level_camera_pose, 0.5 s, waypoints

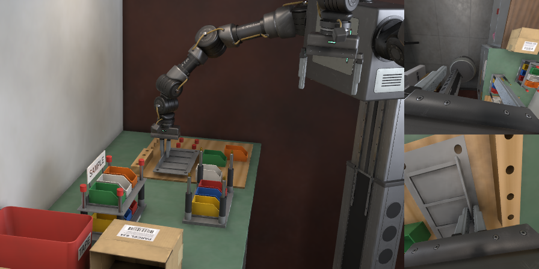R -115 792 2043, 0 100 0, -99 0 15, 11. L 307 294 1239, 0 100 0, -95 0 32, 110. Base. Camera 840, 1 33 95, 100 -4 0
R471698761500600500401500515011 L577573560500600500405500532110 B500500500

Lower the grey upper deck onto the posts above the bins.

R471692761500600500401500515000
